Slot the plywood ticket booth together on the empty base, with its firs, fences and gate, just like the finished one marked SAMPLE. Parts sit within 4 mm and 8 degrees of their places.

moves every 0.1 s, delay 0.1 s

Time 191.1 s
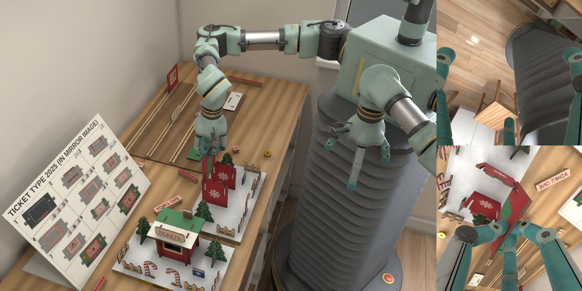C542 R498717480493600504407492536000t500491645i505504645m496504646e503662548 L592687440500600500435500576142t500582647i571459647m429459647e623640378

R501518500
R502513500
hold
hold
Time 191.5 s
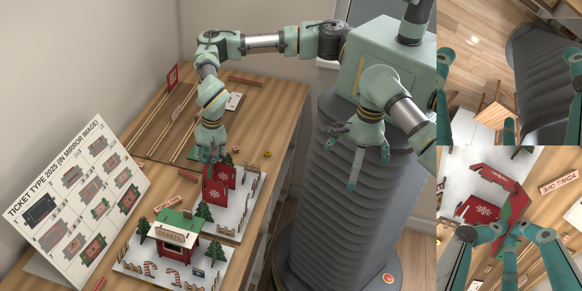C542 R498725480492600504407492536000t500491645i505504645m496504646e503667549 L592687440500600500435500576142t500582647i571459647m429459647e623640378

hold
hold
R501498500
R501496501500500501500
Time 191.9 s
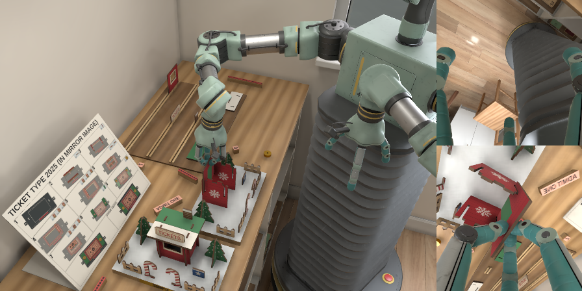C542 R498725480492600503407491536000t500491645i505504645m496504646e503667549 L592687440500600500435500576142t500582647i571459647m429459647e623640378

hold
R502496501500500500500
R502498500
R502499500
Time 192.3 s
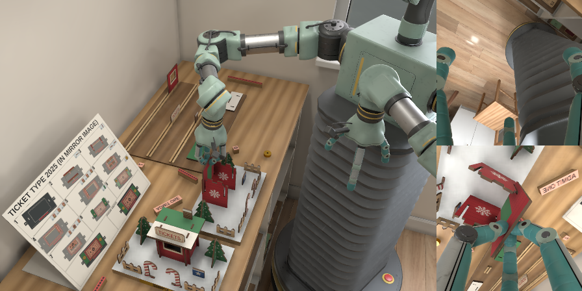C542 R498725480492600503407491536000t500491645i505504645m496504646e503667549 L592687440500600500435500576142t500582647i571459647m429459647e623640378

R502501500
R502502500
R502502500
hold
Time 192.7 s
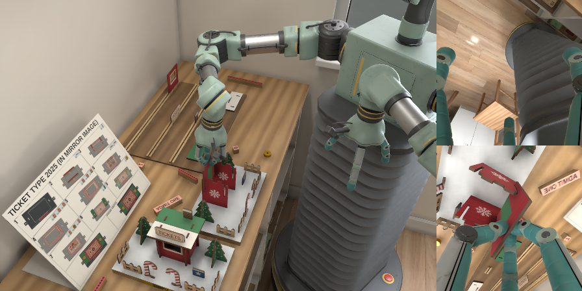C542 R499726480492600503407492536000t500491645i505504645m496504646e503667549 L592687440500600500435500576142t500582647i571459647m429459647e623640378

hold
hold
R501504500
R501511501
R501518501
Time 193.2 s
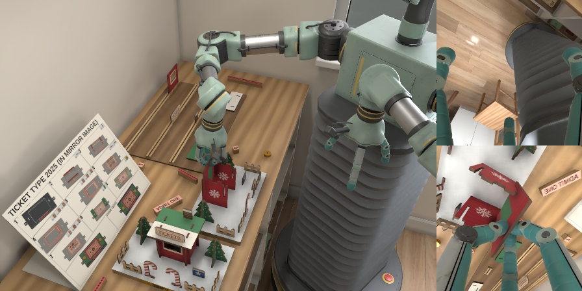C542 R499727480492600503407492536000t500491645i505504645m496504646e503667549 L592687440500600500435500576142t500582647i571459647m429459647e623640378

R501523501
R501522500
R501521500t500524484i471482473m530481472
R501514500t500509496i489493493m512493493
